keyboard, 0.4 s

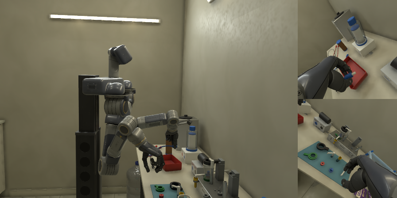R 25 430 1059, 1 100 0, 99 -1 14, 23, tips 15 28 124, 24 66 126, 7 66 125, -10 40 66, -21 40 59. L 173 454 1500, 7 100 0, -1 0 -100, 9, tips 15 -34 124, 25 -58 125, 6 -58 125, -11 -43 56, -22 -42 51. Base. Camera 622, 0 10 99, 100 -2 0

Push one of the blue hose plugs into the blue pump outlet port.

R> x1 L> d29 f78 s33 q6 l2 x9
